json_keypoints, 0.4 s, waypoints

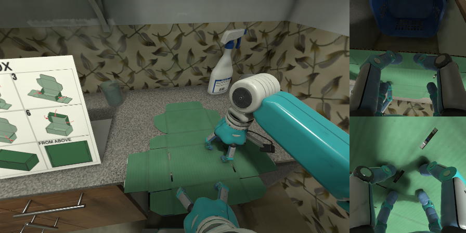R 383 -149 16, 3 4 -100, 3 100 4, 49, tips 0 -31 123, 31 0 123, 0 31 123, -31 0 123. L 212 -63 39, 42 -7 -91, -70 61 -37, 63, tips 0 20 123, 20 0 124, 0 -56 123, -56 0 124. Base. Head 0 45. Camera 155 0 383, 71 0 -71, 0 -100 0
{"right": {"points": [379.3, -154.3, 136.1, 381.6, -183.7, 14.7, 383.5, -114.4, 17.8], "thumb": [0.0, -31.4, 123.0], "index": [31.3, 0.0, 123.2], "middle": [0.0, 31.4, 123.0], "ring": [-31.5, 0.0, 123.1]}, "left": {"points": [162.4, -54.5, 147.9, 183.0, -37.3, 23.7, 241.6, -87.9, 54.4], "thumb": [0.0, 20.5, 123.2], "index": [19.8, 0.0, 123.6], "middle": [0.0, -56.2, 123.4], "ring": [-55.9, 0.0, 123.6]}, "base": [0.0, 0.0, 0.000], "head": [0.001, 0.784]}

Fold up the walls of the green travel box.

{"right": {"points": [379.1, -155.7, 129.0, 381.6, -185.7, 7.2, 383.8, -112.5, 11.3], "thumb": [0.0, -35.0, 124.3], "index": [34.3, 0.0, 124.2], "middle": [0.0, 31.5, 123.0], "ring": [-31.4, 0.0, 123.1]}, "left": {"points": [165.1, -54.5, 148.0, 185.3, -37.2, 23.8, 244.2, -88.0, 54.4], "thumb": [0.0, 21.3, 123.3], "index": [19.7, 0.0, 123.6], "middle": [0.0, -56.6, 123.3], "ring": [-56.2, 0.0, 123.5]}, "base": [-0.1, 0.0, 0.000]}
